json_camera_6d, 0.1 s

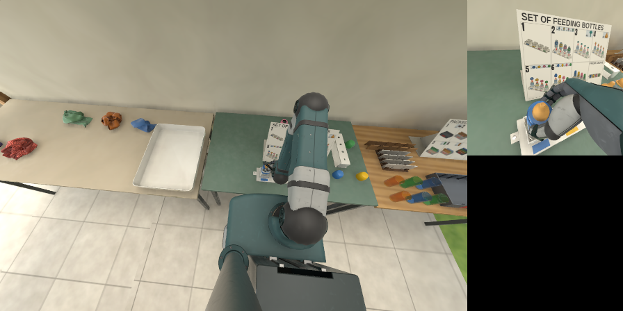R 216 74 985, -42 20 89, 74 -49 46, 51, tips 16 14 125, 24 80 125, 7 81 126. Base. Camera 1037, 0 -47 -88
{"arm": {"position": [0.216, 0.074, 0.985], "rotation": [-0.523, -0.850, -0.057, 0.743, -0.488, 0.457], "gripper": 0.051, "thumb": [0.016, 0.014, 0.125], "index": [0.024, 0.080, 0.125], "middle": [0.007, 0.081, 0.126]}, "base": [0.000, 0.000, 0.000]}

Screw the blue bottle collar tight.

{"arm": {"position": [0.215, 0.075, 0.986], "rotation": [-0.569, -0.822, -0.039, 0.718, -0.519, 0.465], "gripper": 0.054, "thumb": [0.015, 0.012, 0.125], "index": [0.024, 0.082, 0.125], "middle": [0.007, 0.083, 0.126]}, "base": [0.000, 0.000, 0.000]}
